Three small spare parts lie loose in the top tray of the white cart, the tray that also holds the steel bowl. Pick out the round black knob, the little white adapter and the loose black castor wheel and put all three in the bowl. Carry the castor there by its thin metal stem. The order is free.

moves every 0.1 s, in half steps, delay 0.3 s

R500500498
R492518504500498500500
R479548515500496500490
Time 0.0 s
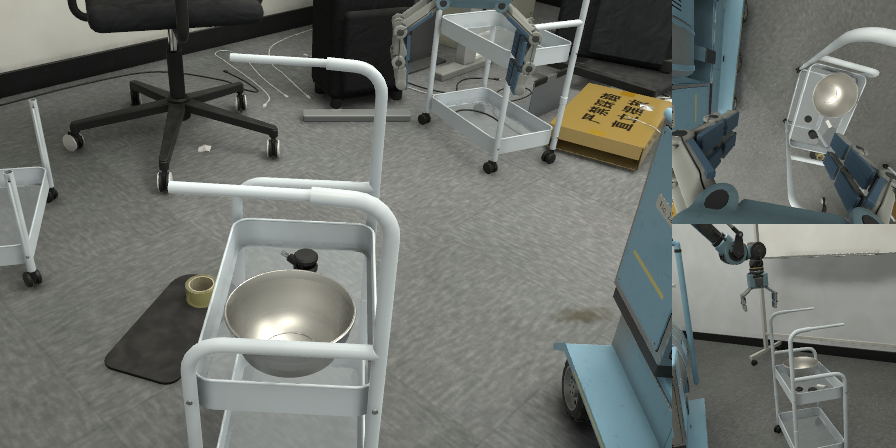C532 R541576440500600500400500503120

R469576523500492500500
R463592526500490500483
R461596530502490500500
R459598530502492500479
R459598530500492500500
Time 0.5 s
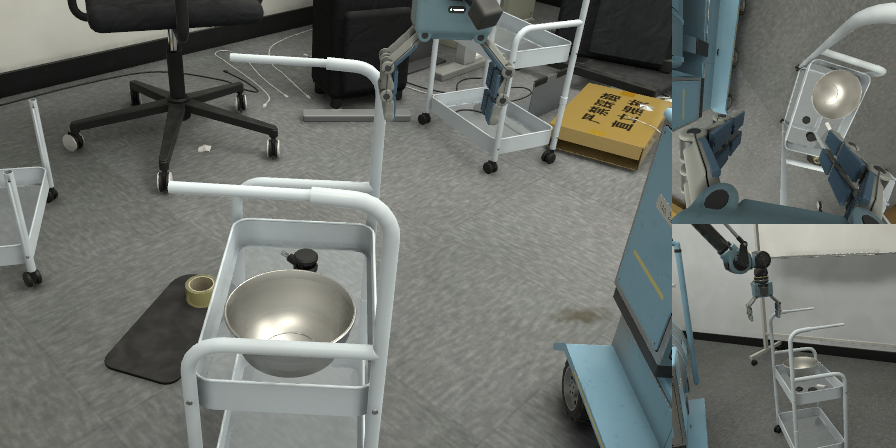C532 R536588443500600499400500499108

R459596530500490500480
R461596530502490500500
R459598530502490500486
R459598528500490498500
R459596528500490498500
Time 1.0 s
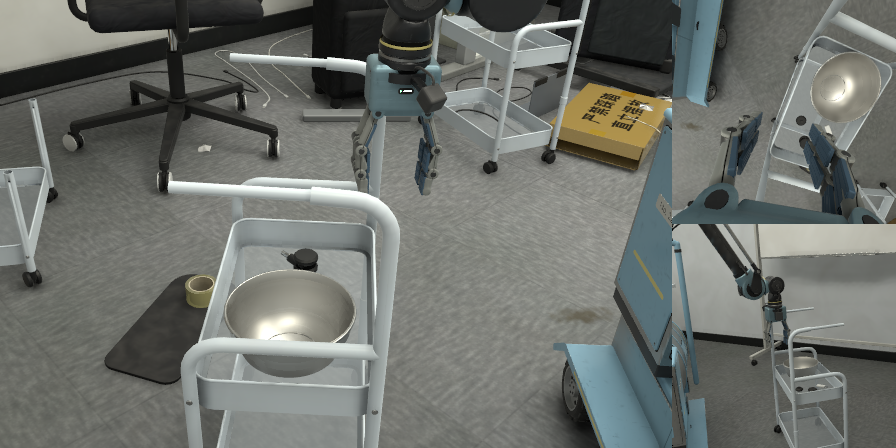C532 R525615452500600500401499490065

R457594528502490500500
R457592524502490502500
R463582514500492500500
R472562505500494500500
R482538499
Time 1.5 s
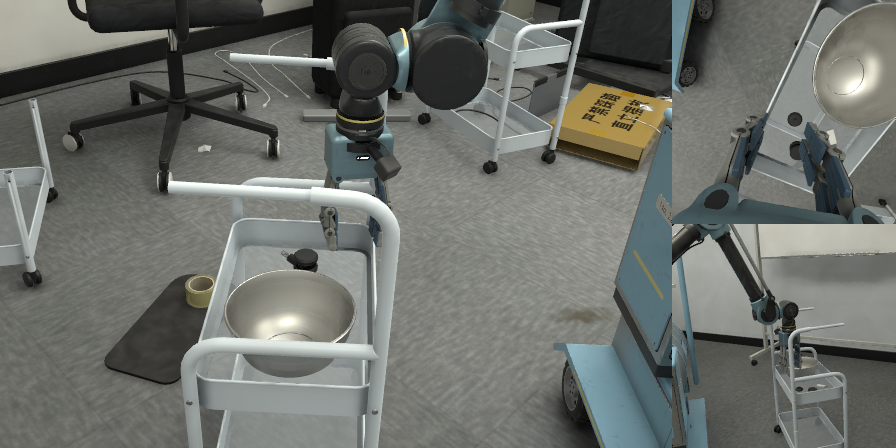C532 R513642460500600500402500480056

R492514498
hold
hold
hold
hold
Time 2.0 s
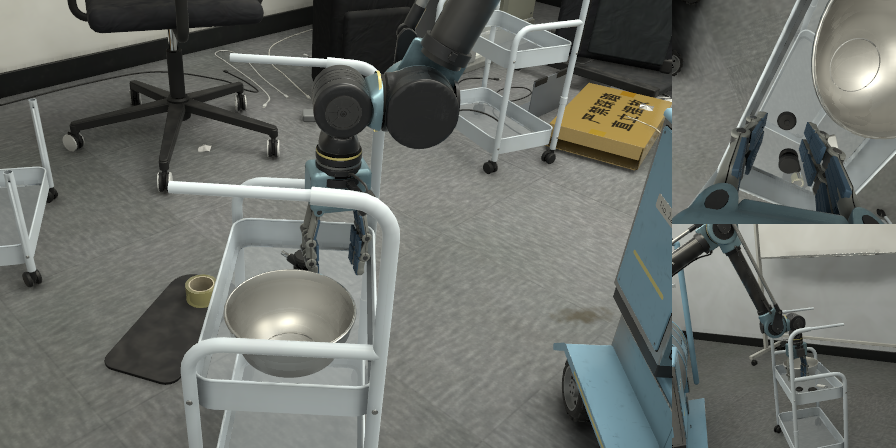C532 R508654461500600500403500477056

hold
hold
R500498498
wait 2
R498502500
R496518506
R491534512
R494534506
R496526494
R498524490
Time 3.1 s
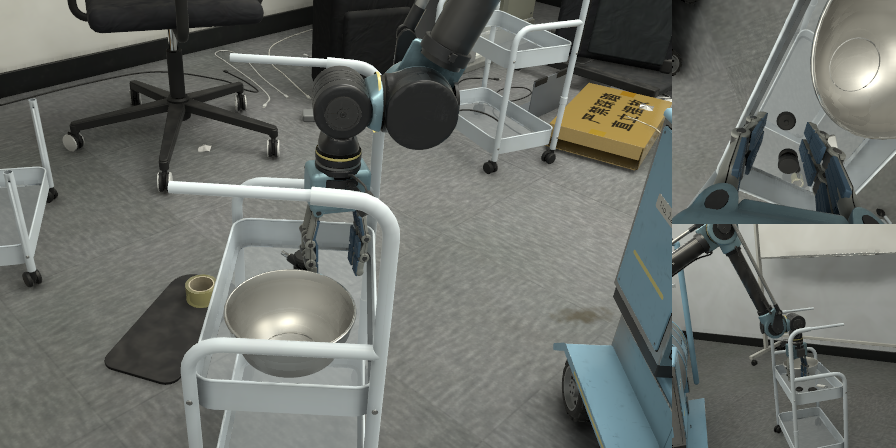C532 R507655461500600500403500477056

R500526492
R500522494
R500516496
R500508498
R500502500
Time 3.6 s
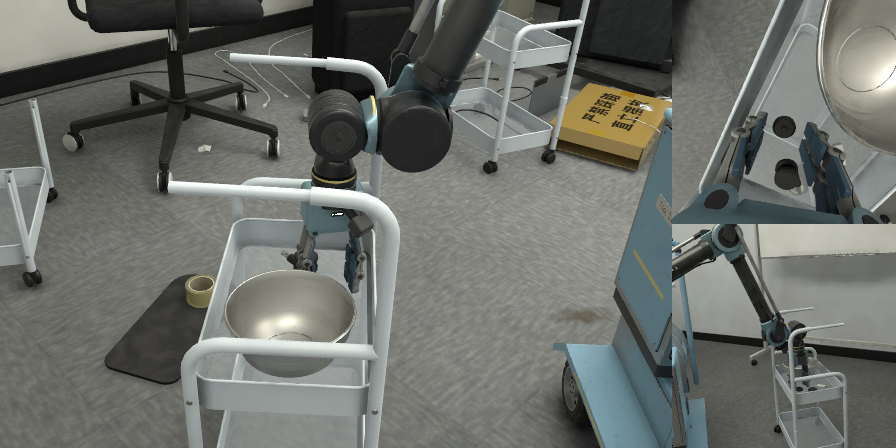C532 R507664461500600500403500477056

hold
R500498500500500500460
R500498500500500500460
R500500498500500500460
R500500498500500500460
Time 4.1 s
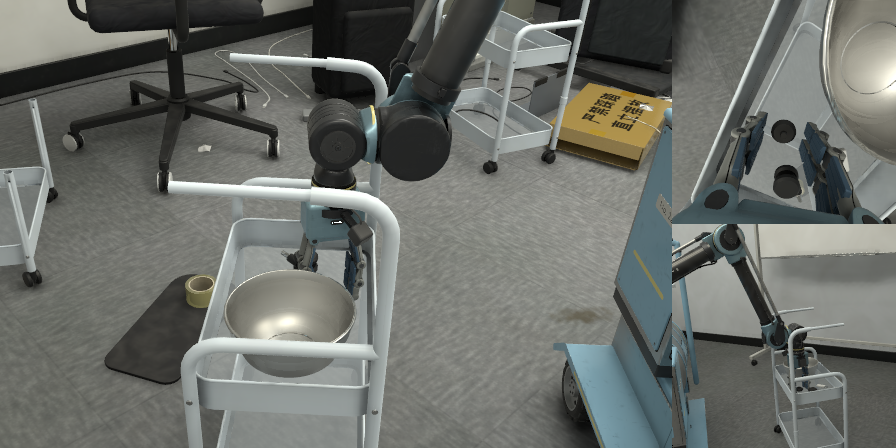C532 R506666461500600500403500477056

hold
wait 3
R500480500
R498458500
R492430502498500504500
R484412497496500506500
